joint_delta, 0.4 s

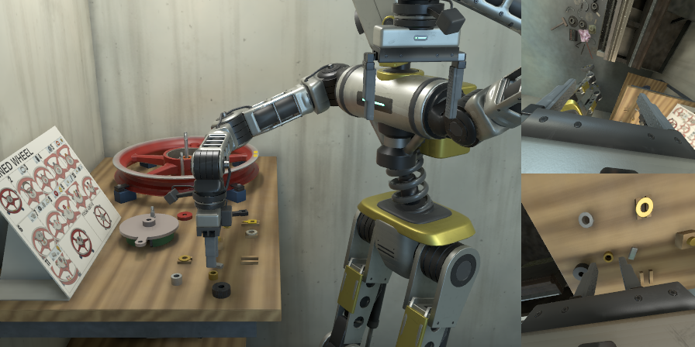R joints 68 17 -76 78 -112 92 88, 490 -56 53, 0 0 -100, -50 -87 0, 39. L joints 161 60 -126 95 -56 115 -85, 340 350 433, 0 0 -100, 89 -46 0, 110. Torso joints 466. Base. Camera 930 961 616, -46 -83 -32, -87 49 -1

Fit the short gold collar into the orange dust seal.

R496498497495496495499500 B500500500
